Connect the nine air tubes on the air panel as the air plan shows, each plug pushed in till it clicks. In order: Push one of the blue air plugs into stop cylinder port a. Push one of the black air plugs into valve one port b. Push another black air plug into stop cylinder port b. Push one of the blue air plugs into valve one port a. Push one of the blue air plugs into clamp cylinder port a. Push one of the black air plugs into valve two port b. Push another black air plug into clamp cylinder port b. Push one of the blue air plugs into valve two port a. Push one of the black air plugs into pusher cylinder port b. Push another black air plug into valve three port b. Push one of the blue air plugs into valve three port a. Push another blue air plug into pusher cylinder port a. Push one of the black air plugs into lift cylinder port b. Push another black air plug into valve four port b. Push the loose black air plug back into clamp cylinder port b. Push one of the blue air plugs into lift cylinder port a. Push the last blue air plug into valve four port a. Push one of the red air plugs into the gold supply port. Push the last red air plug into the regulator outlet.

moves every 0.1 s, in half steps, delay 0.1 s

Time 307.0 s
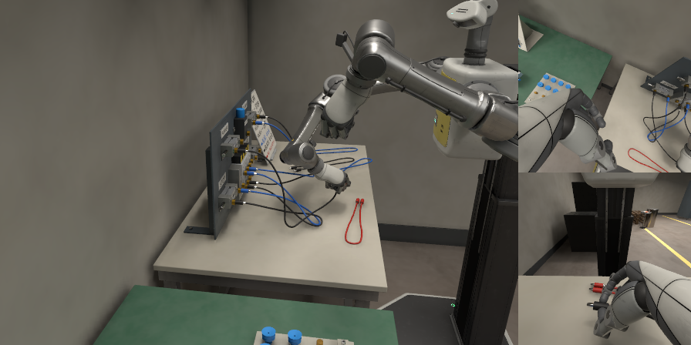C522 R572667643515584552594505465001t518538622i523560623m507549567r489547559e575584686 L546572508526566570568436536012t516469622i518429623m507453580r489457571e626562464

R481396505502448510500t502522490i500479486
R471398509502448512500t503525488i503477484
R458404514500446511500t504527487i505475482
R448412516500446511500t504527487e504410477
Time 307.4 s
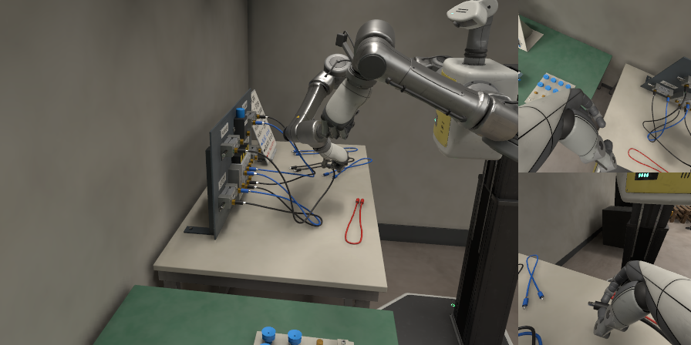C522 R564647644488584553599513502000t518538621i519560623m507548568r489547560e574564682 L546572508526566570568436536012t516469622i518429623m507453580r489457571e626562464

R436426518498446511500t503527487
R424440521498446511500t504527487i506475483
R415460524495446510500t504527487
R408478527494444511500t503527487
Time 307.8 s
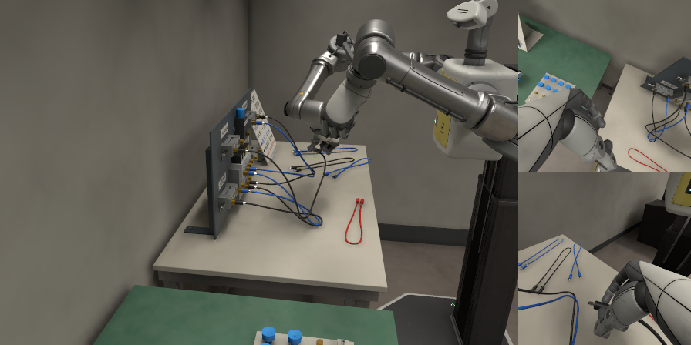C522 R548634648463583540590521539000t518538621i519560623m507548568r489547560e576549681 L546572508526566570568436536012t516469622i518429623m507453580r489457571e626562465

R404498529493444509500t503527487
R404514529493444509500t503527487 L503498503
R408534527491444510500t503527487
R412546528488444509500t503527487
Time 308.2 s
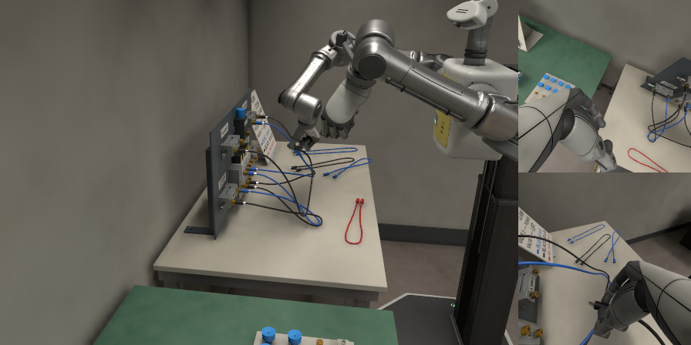C522 R527637652446583517566529569000t518538621i519560623m507548568r489547560e576548685 L546572508526566570568436536012t516469622i518429623m507453580r489457571e626562465

R416558528488444509500t503527487
R424568525488444507500t503527487
R436574523490450506500t503527487
R446574521489454504500t503527487
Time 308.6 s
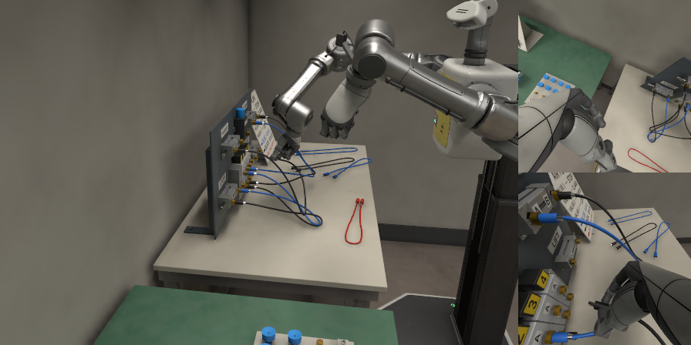C522 R510651656442581489535537586000t518538621i519560623m507548568r489547560e576556693 L546571508526567570568436536012t516469622i518429623m507453580r489457571e626562465

R459570516491464504500t503527487
R471562513493474503500t503527487
R482550509494484502500t503527487
R490536506t503528487
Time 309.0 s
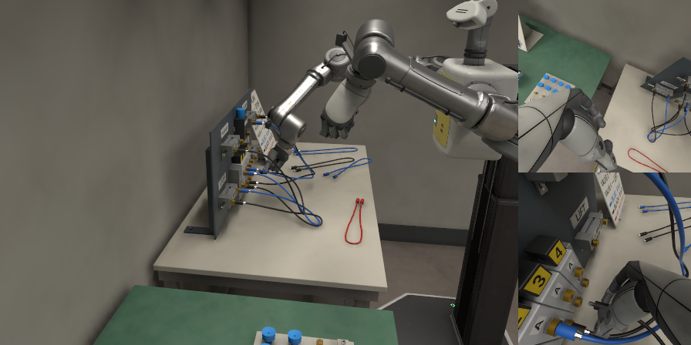C522 R503665657445579473517542589000t518538621i519560623m507548568r489547560e576566697 L546572508526567570568436536012t516469622i518429623m507453580r489457571e626562465

R495524504t503528487
R499514503499498503500t503526488i505476484
R501506502t502520492i504481489m500501499r500500499
Rt501515495i503485493m500501498r500501498
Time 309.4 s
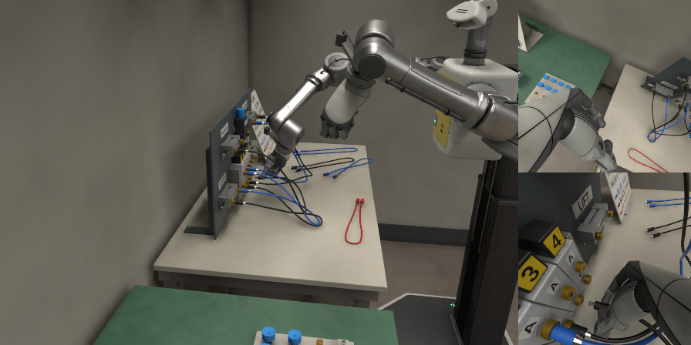C522 R502668658445579472515543589000t518538622i519560623m507549567r489547560e576569697 L546572508526566570568436536012t516469622i518429623m507453580r489457571e626562465

R503498501500500500500t501513496i502488494m500501499r500500499
R503498501t501513495
Rt501513495i503487493m500499501
Rt501513495r500500501
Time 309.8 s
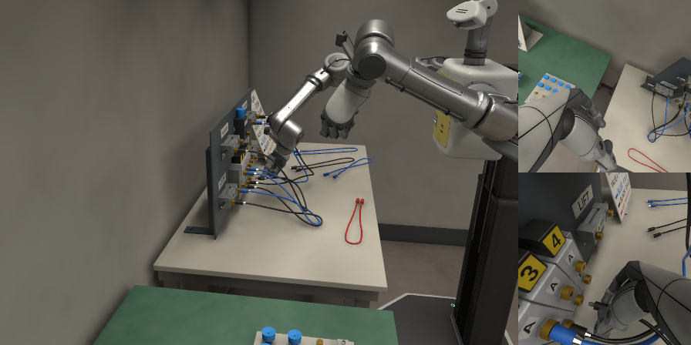C522 R502668658445579472515542589001t518538622i519561624m507549567r489547559e576569696 L546572508526567570568436536012t516469622i518429623m507453580r489457571e626562465

Rt501513495
Rt501513495
hold
R499498503
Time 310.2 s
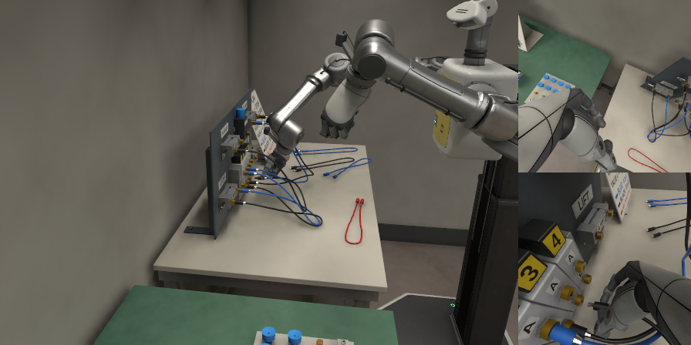C522 R502668658445579472515542589001t518538622i522561624m507549567r489547560e576569696 L546572508526567570568436536012t516469622i518429623m507453580r489457571e626562465

R495500504
R491500505
R490500506
R491500505
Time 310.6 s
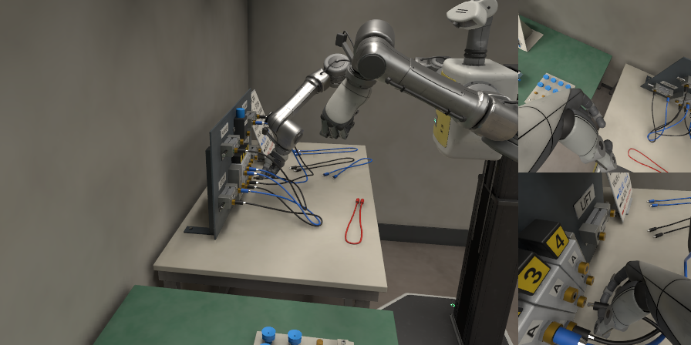C522 R500668658445579472515542589001t518538622i522561624m507549567r489547560e576570696 L546572508526567570568436536012t516469622i518429623m507453580r489457571e626562465

R493500505
R494498502
R494498502
hold
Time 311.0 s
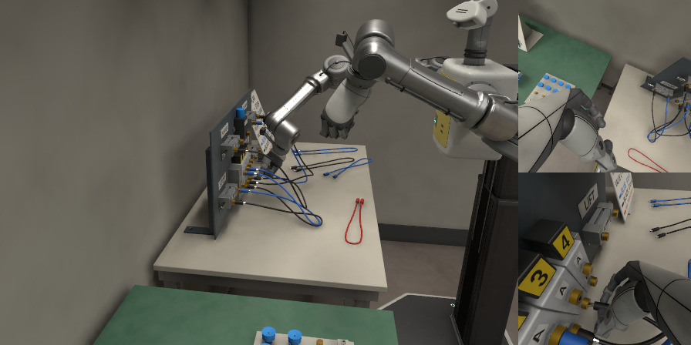C522 R498668659445579472515542589001t518538622i522561624m507549567r489547560e576571695 L546571508526567570568436536012t516469622i518429623m507453580r489457571e626562465

Rt503515494i501484491
R500496500t503519492i501481488
Rt504522491i503479487
Rt504519492i504482489
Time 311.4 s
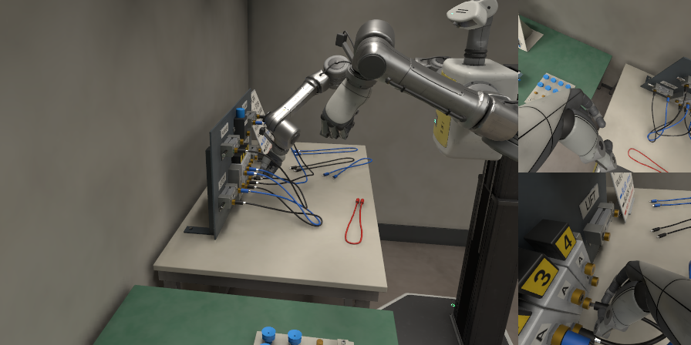C522 R498668659445579472515542589000t518538622i520560623m507549567r489547560e576571695 L546572508526566570568436536012t516469622i518429623m507453580r489457571e626562465

Rt504521491i504480487
Rt504523490i505478486
R501500502t503518493i503483490
R498500501t504519492i504482489
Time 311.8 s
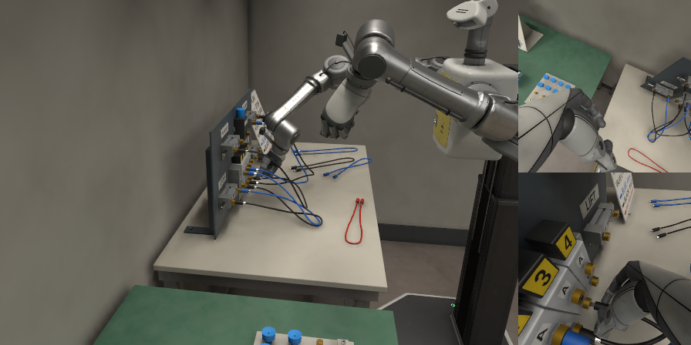C522 R498668658445579472515542589000t518538622i519560623m507549567r489547560e576571695 L546572508526567570568436536012t516469622i518429623m507453580r489457571e626562465

R494498502t504522490i504479487
R490496502t505525489i504476484
R487498505t505527487i506474482
R485498506t505528487
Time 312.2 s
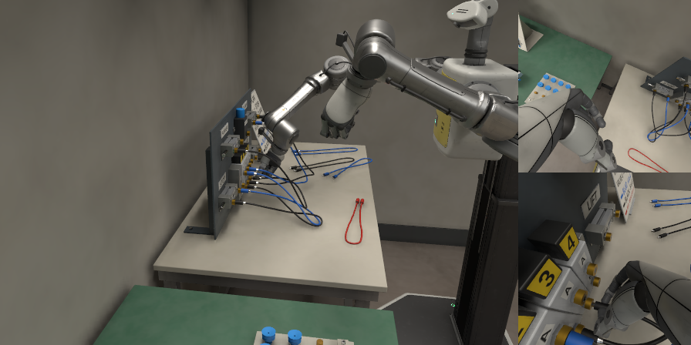C522 R497668659445579472516542589000t518538622i519560623m507549567r489547560e576572695 L546572508526567570568436536012t516469622i518429623m507453580r489457571e626562465

R485496506t505528486
R483496506t505528487
Rt503528487
Rt503528487
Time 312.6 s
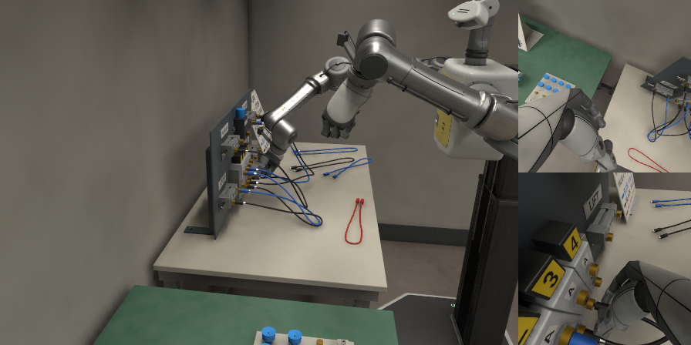C522 R496668659445579472515542589000t518538622i519560623m507549567r489547560e576573694 L547571508526567570568436536012t516469622i518429623m507453580r489457571e626562465

Rt503528487
Rt503528487
Rt503528487
R485498506t503528487
R487500505t503528487
R489500504t503528487
R490502502t503528487
R488502502t503528487
R486502503t503528487
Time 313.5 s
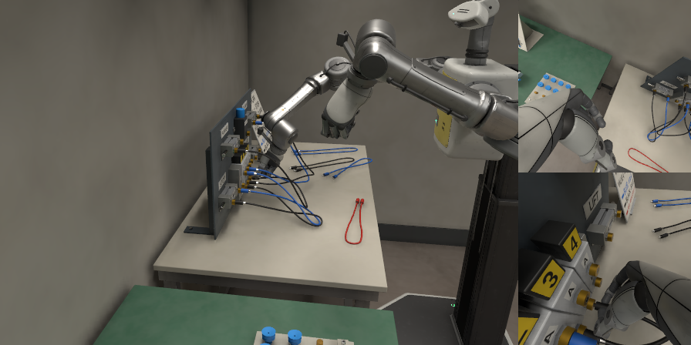C522 R496668659445579472515542589000t518538621i519560623m507549567r489547560e576573694 L547571508526567570568436536012t516469622i518429623m507453580r489457571e626562465

Rt503528487i506475483
R493498503t503528487
Rt503528487
Rt503528487
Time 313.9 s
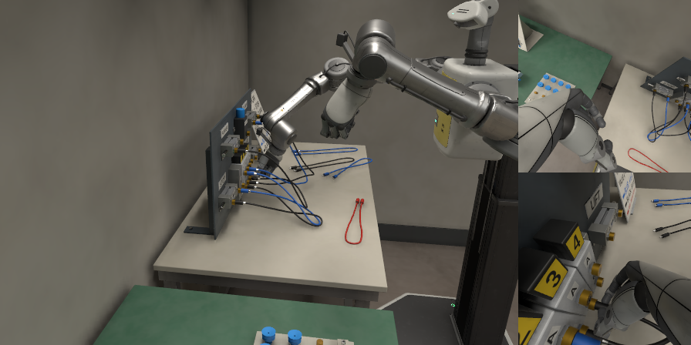C522 R495668659445579472516542589000t518538621i519560622m507549567r489547560e576573694 L547571508526567570568436536012t516469622i518429623m507453580r489457571e626562465

Rt503528487
Rt503525489i505477485
R497498503t501512496i502489494
R503498501t500499500i500499500
R503498501i500501500
R503498501
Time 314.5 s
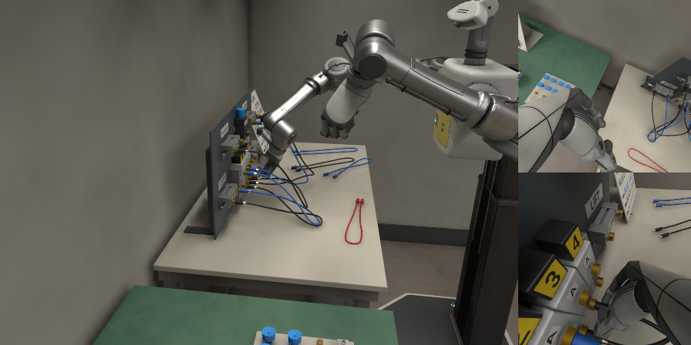C522 R495668659445579472515542589003t517536622i519561623m507549567r489547560e576573694 L546572508526567570568436536012t516469622i518429623m507453580r489457571e626562465

R504494500t500500499i500501500
R507488502t500499500i500501500
R508476503t499495500i499506500m500499502r500499502
R510466505500498500500t499494501i499509500m500499506r500497506
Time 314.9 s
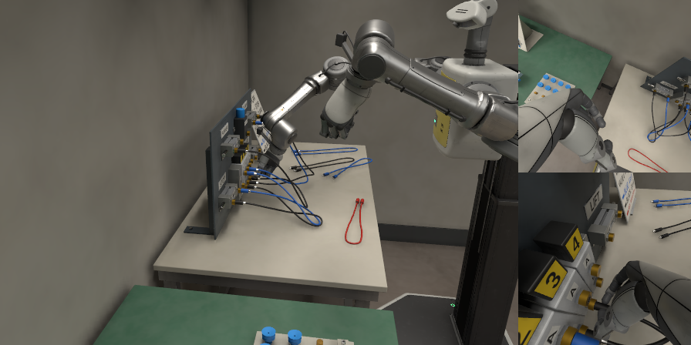C522 R496667659445579472515542589004t517535621i519563623m507548567r489547560e576571695 L546572508526566570568436536012t516469622i518429623m507453580r489457571e626562465

R515454505502496499500t499496500i499507500m500500508r500497507e504462509
R517444506502496499500t500499500m500501508r500498507
R521430509502494499500m500500506r500499506
R526422511504492499500i500500501m500499505
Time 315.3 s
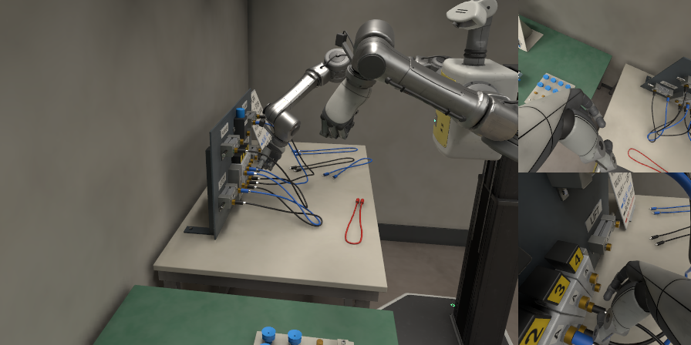C522 R498657660445579472513542590012t516531622i518570623m507548576r489544568e577561699 L546572508526566570568436536012t516469622i518429623m507453580r489457571e626562465

R532410516506490500500m500500502
R535402519506488500500m500500502
R541398523506486500500
R544398526506484500500
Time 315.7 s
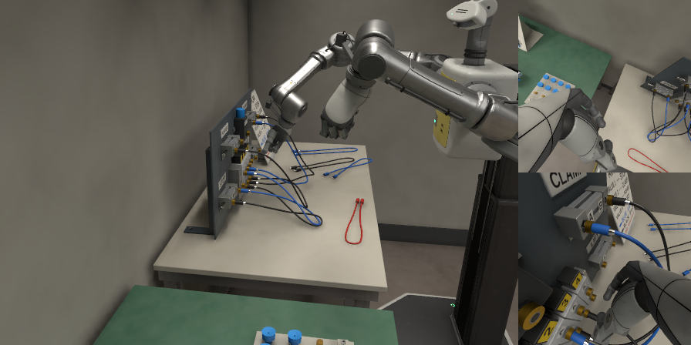C522 R506635663448580470505537593012t516531622i518571624m507547580r489543571e583545708 L546572508526566570568436536012t516469622i518429623m507453580r489457571e626562465

R548400529508484499500
R551402532509486501500e547426540
R557406536509486501500e555430543
R560410539506484500500e562438549
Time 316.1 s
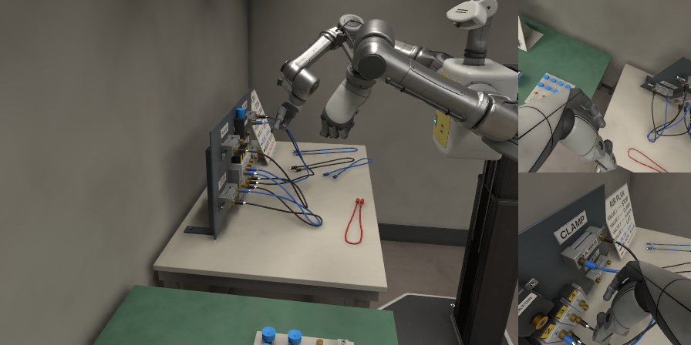C522 R516615669450581470494532595012t516531622i518570624m507547580r489543571e594529717 L546572508526566570568436536012t516469622i518429623m507453580r489457571e626562465

R565418546506484500500
R569424551507486502500
R575436555507486502500
R578444558507486502500
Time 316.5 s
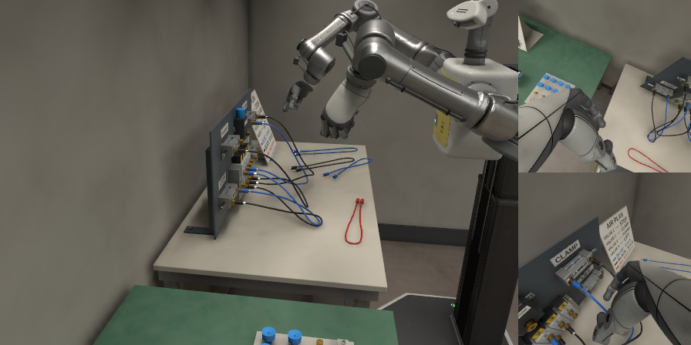C522 R528601678452582468485528595012t516531622i518570624m507547580r489543571e610519730 L546572508526566570568436536012t516469622i518429623m507453580r489457571e626562465

R582458563507484502500
R585474566507484502500
R586494568507486502500e595506564
R587512569507486502500e597516561
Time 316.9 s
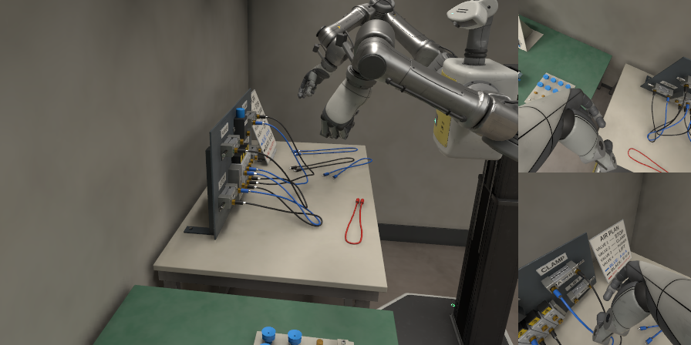C522 R545594690454582467473523594012t516531622i518570624m507547580r489543571e631517745 L546572508526566570568436536012t516469622i518429623m507453580r489457571e626562465

R583530565507486502500
R578546562507486502500
R570562559507484502500
R563574553507484502500
